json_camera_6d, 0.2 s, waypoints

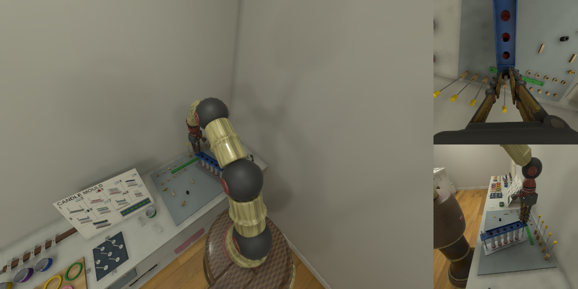R -144 40 1084, 0 65 76, -56 63 -54, 18. Base. Camera 1057, 0 -65 -76
{"arm": {"position": [-0.144, 0.040, 1.084], "rotation": [0.827, 0.430, -0.362, -0.562, 0.629, -0.537], "gripper": 0.018}, "base": [0.000, 0.000, 0.000]}

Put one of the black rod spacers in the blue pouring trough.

{"arm": {"position": [-0.144, 0.046, 1.092], "rotation": [0.821, 0.433, -0.372, -0.571, 0.622, -0.536], "gripper": 0.014}, "base": [0.000, 0.000, 0.000]}
